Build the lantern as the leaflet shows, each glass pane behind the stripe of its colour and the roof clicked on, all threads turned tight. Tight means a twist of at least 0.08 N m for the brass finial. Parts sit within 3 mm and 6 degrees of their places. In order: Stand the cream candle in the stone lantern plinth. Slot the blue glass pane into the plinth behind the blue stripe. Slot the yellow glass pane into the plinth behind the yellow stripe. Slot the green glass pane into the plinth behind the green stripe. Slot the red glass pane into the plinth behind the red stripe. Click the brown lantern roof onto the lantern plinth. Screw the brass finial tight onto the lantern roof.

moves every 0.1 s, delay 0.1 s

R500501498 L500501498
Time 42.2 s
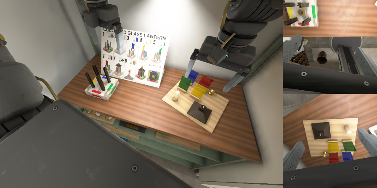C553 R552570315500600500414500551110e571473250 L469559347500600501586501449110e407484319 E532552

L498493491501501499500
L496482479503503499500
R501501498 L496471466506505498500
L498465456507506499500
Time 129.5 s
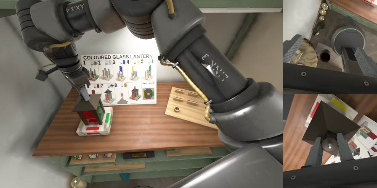C543 R440587334500600500425500566028e502506317 L415537262488598512596509526110e392474196 E479544

hold
hold
hold
hold
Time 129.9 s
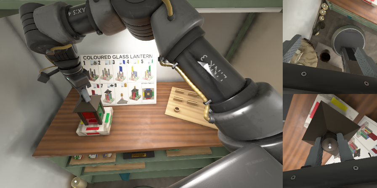C543 R440589335500600500425500566028e502507318 L415537262488598512596509526110e392474196 E479544

hold
R501504500
R500508500
R500511500
R500516500
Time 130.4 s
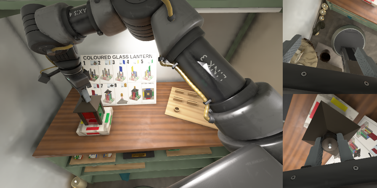C543 R440589335500600500425500566028e501507318 L415537262488598512596509526110e392474196 E479544

R500516500
R500514500
R500508500
R500503500
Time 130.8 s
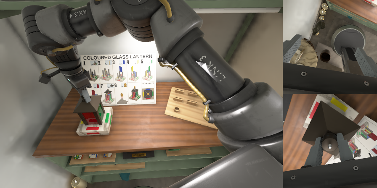C543 R440589335500600500425500566029e501507319 L415537262488598512596509526110e392474196 E479544

R500502500
hold
hold
R500500500
R500498500
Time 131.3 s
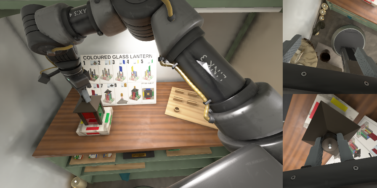C543 R440589335500600500425500566028e502507318 L415537262488598512596509526110e392474196 E479544

hold
hold
hold
R500498500500500500511
hold
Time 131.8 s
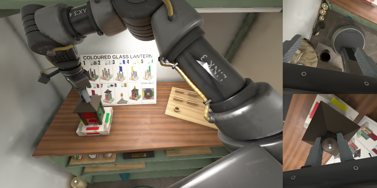C543 R440589335500600500425500566034e502507318 L415537262488598512596509526110e392474195 E479544

hold
hold
R501498500
R501493500
R501490500
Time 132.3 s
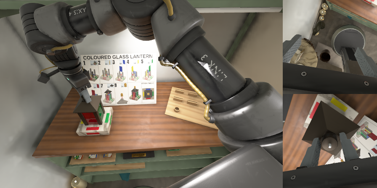C543 R440588335500600500425500566039e502506317 L415537262488598512596509526110e392474195 E479544

R500490500
R500491500
R500492500
R501492500
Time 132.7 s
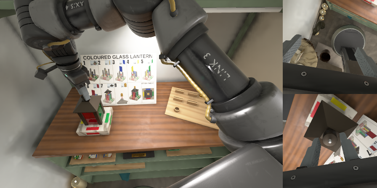C543 R440584335500600500425500566039e502504316 L415537262488598512596509526110e392474196 E479544

R501492500
R503493501501500499500
R505494501501501499500
R507496501501501500500
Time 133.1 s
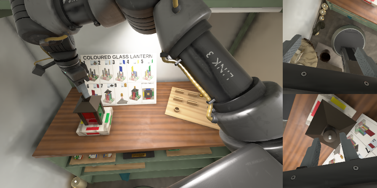C543 R441581335500600501425500566039e503502315 L415537262488598512596509526110e392474196 E479544

R508497502501501500500
R509498503501501500500
R508499502
R511499503501502500500
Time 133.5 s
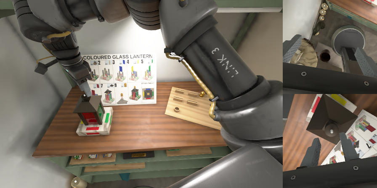C543 R444580336500600502426499567039e506501316 L415537262488598512596509526110e392474195 E479544

R517499505501503500500
R528501508502505500500
R542504511503507500500
R553506513503508499500
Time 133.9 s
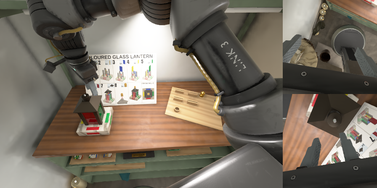C543 R453581338501600505430497571039e517498323 L415537262488598512596509526110e392474196 E479544

R558508514503508499500
R558509514503508500500
R557510513503509500500
R557510512503509500500
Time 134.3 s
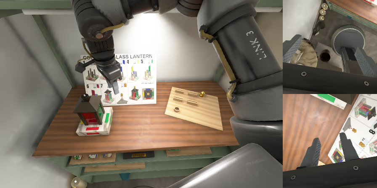C543 R475584344501600509438494579039e537497332 L415537262488598512596509526110e392474195 E479544

R558512511502509499500
R557512512502508500500e549503509
R558513513502509500500e551505507
R557514512502509501500e552508505
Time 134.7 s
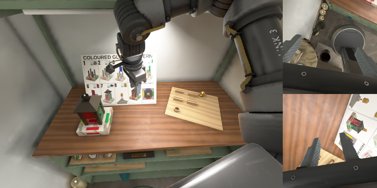C543 R499589350502599512449490585039e558499337 L415537262488598512596509526110e392474195 E479544

R556516512502509501500
R555516513502508501500
R555517513502508502500
R556518514501509502500
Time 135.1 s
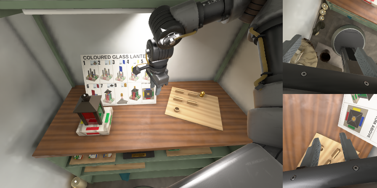C543 R521595355502599515460487591039e580505339 L415537262488598512596509526110e392474195 E479544

R556519514501509502500e552520493
R554518515500508501500e548520491
R553517516499508501500e547522489
R553516518499508502500e544523487
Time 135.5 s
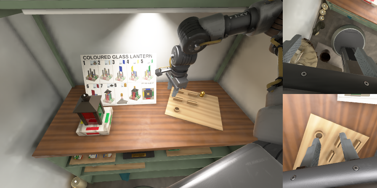C543 R547604363501599515473486595039e601514336 L415537262488598512596509526110e392474195 E479544

R554515520498508502500
R554515522497509501500
R552515523496509501500
R552515524496509501500
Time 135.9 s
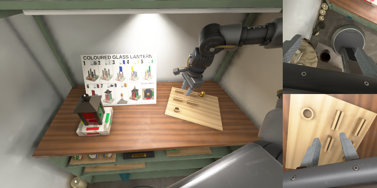C543 R566610371500599511483489598039e615524331 L415537262488598512596509526110e392474196 E479544

R551515525496509500500
R550515525495509500500
R549515525495507500500
R543514522496505500500
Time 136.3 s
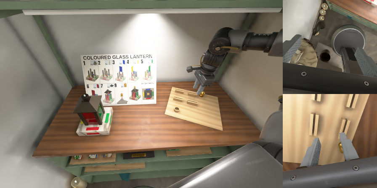C543 R589617382499600503496497600039e619530330 L415537262488598512596509526110e392474196 E479544

R534511518497503499500
R522506512
R509502506
hold
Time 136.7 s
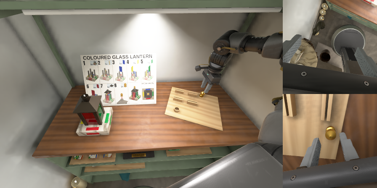C543 R599620387500600500499500600039e617532332 L415537262488598512596509526110e392474195 E479544

hold
R500500500500500500500
hold
R500500500
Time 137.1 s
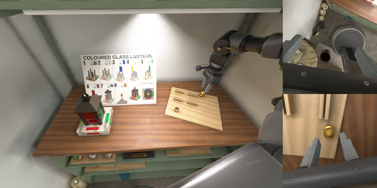C543 R599620388500600500499500600039e617532332 L415537262488598512596509526110e392474196 E479544

hold
hold
R499499500
hold
hold
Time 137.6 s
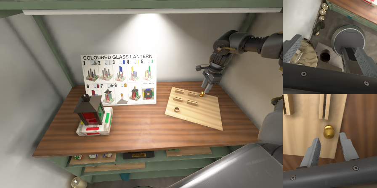C543 R599620388500600500499500600039e617532332 L415537262488598512596509526110e392474196 E479544

R499500500
hold
hold
R501514499
R501527497e504520502
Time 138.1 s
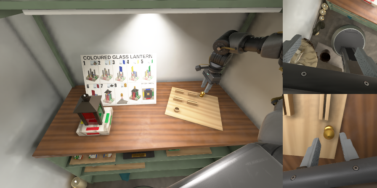C543 R599621388500600500499500600039e617533333 L415537262488598512596509526110e392474196 E479544

R502533497e504525503
R502528499e502520503
R501516500e500510502
R499506500e500505501
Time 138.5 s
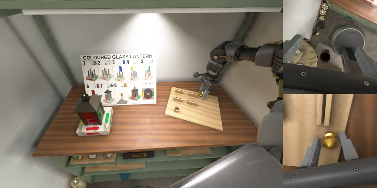C543 R599632387500600500499500600039e618540333 L415536262488598512596509526110e392474195 E479544

hold
hold
hold
hold
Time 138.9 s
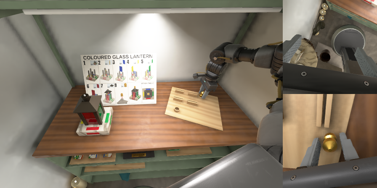C543 R599632387500600500499500600039e618541334 L415537262488598512596509526110e392474196 E479544

hold
R500499500
hold
R501500500
hold
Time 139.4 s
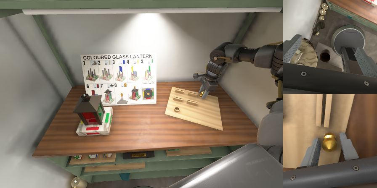C543 R599632387500600500499500600039e618541333 L415537262488598512596509526110e392474196 E479544

hold
hold
R499500500499500500460
hold
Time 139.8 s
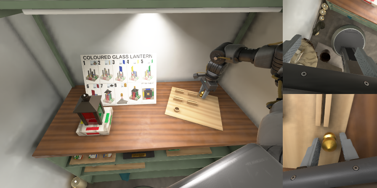C543 R599633387500600499499501600039e618541334 L415537262488598512596509526110e392474196 E479544

R500500500500500500500
hold
hold
hold
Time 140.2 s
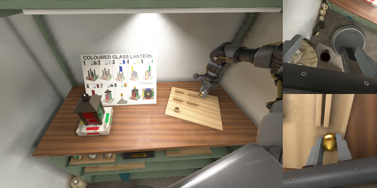C543 R599633387500600500499500600025e618541334 L415537262488598512596509526110e392474196 E479544

R496492498501499500500
R488478495502498500500
R476469489503495500500
R464469482503493500500
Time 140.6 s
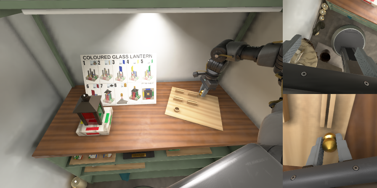C543 R594626385500600502496498600025e620538331 L415537262488598512596509526110e392474195 E479544

R455474478503491499500
R451478477503490499500
R450481477502490499500e489484505
R450482477502490500500e484483508
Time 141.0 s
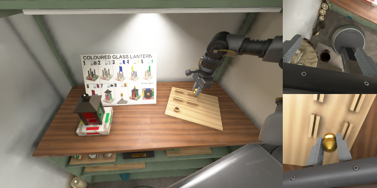C543 R576616376501600507483493598025e619533331 L415537262488598512596509526110e392474195 E479544

R450481477502490499500e481482510
R449481476503490499500e476481512
R448481477502490499500e469474512
R449481479501490499500e463468511
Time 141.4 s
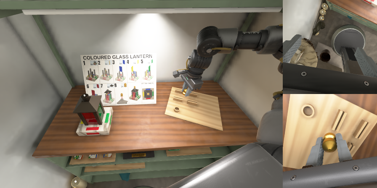C543 R556609366501599512469489594025e609524336 L415537262488598512596509526110e392474196 E479544

R449480480501490498500e458469511
R448480481501490498500e455472511
R448481482500490499500e454476509
R447480483499489499500
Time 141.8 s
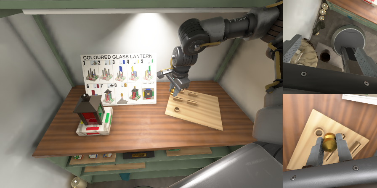C543 R535601358502599513456489589025e591513339 L415537262488598512596509526110e392474196 E479544

R447480484499489499500
R447481485499490499500
R446483486498490499500
R445484487498490499500e448485497
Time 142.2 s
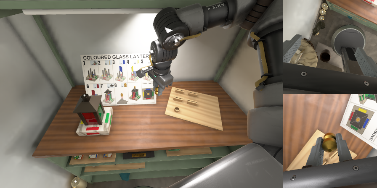C543 R513593351502599512443491581025e571505340 L415537262488598512596509526110e392474196 E479544

R445485488498490499500e449486495
R445485488498490500500e450489493
R445487488497489500500e451492492
R445489489497490500500
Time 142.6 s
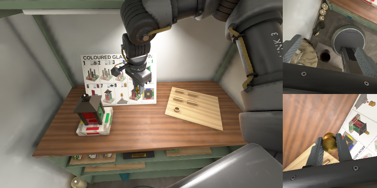C543 R491587346502600508431495573025e550501337 L415537262488598512596509526110e392474196 E479544

R443489489497490500500
R444489489498489500500
R444488489498489501500
R444488489497489501500
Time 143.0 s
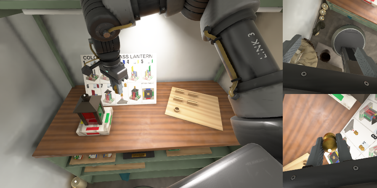C543 R468583341501600505421498562025e529500331 L415537262488598512596509526110e392474195 E479544

R445489490497489501500
R445491490498490501500
R451494491498493501500
R460498492
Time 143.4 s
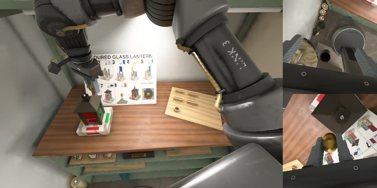C543 R446579336500600500414500550025e508502319 L415537262488598512596509526110e392474196 E479544

R476500495499499501500
R490500498
hold
hold
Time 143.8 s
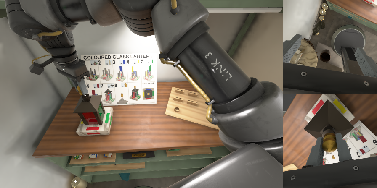C543 R440579335499600499413500550025e502504315 L415537262488598512596509526110e392474196 E479544

hold
hold
hold
hold
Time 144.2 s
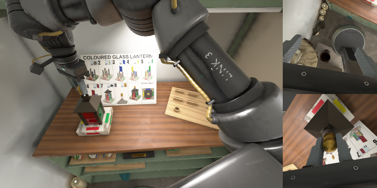C543 R440579335499600499413500550025e502504315 L415537262488598512596509526110e392474196 E479544

R501500500
hold
R500500499
hold
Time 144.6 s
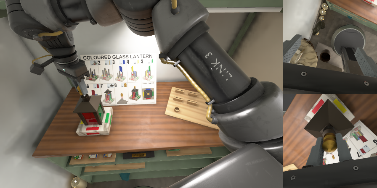C543 R440579335499600499413500550025e502504315 L415537262488598512596509526110e392474195 E479544

hold
R501503500500500499500
R502507500
R502509500
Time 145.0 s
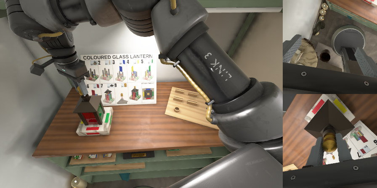C543 R440581335500600499413501550025e501504315 L415537262488598512596509526110e392474196 E479544

R501509500
R501506500
hold
hold
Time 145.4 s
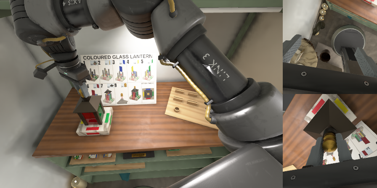C543 R440583335500600499413501550025e502505316 L415537262488598512596509526110e392474196 E479544

hold
R500501500500521500508e499501500
R500501500500543500500
R501501500501554500500e500502502
R501501500500555500500e500499500
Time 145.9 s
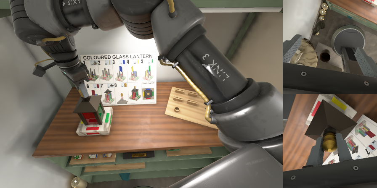C543 R440583335500600499437500578025e501506317 L415537262488598512596509526110e392474196 E479544

R501501500500556500500e500499500
R501501500500555500500e499500501
R500501500500555499500e499500499
R500501500500555499500e499501499
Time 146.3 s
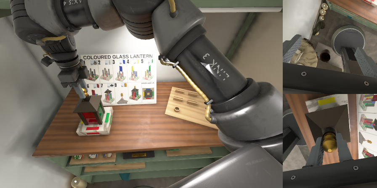C543 R440583335500600499519501598026e502506317 L415537262488598512596509526110e392474196 E479544

R500501500501555500500e500500500
R500501500501554500500e501500501
R500501500500555500500e500499500
R500501500500555500500e499501500
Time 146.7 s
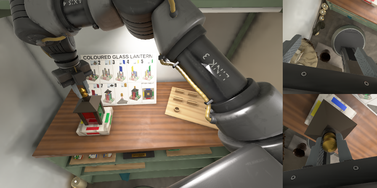C543 R440583335500600500582500557026e502506317 L415537262488598512596509526110e392474196 E479544

R500501500500555499500e500501499
R500501500500555499500e500501499
R500501500500555500500e499500500
R500501500500555500500e500500500
